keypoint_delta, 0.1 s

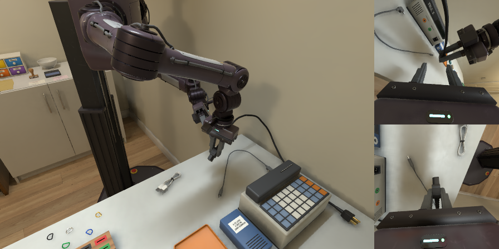R 91 510 594, -11 99 3, -80 -11 58, 18. L 78 502 694, 21 31 -93, -41 -84 -37, 48. Camera 617, -1 55 83, 100 2 0

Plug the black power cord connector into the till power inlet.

R516509493491497494516503468 L501500500500500501500500501
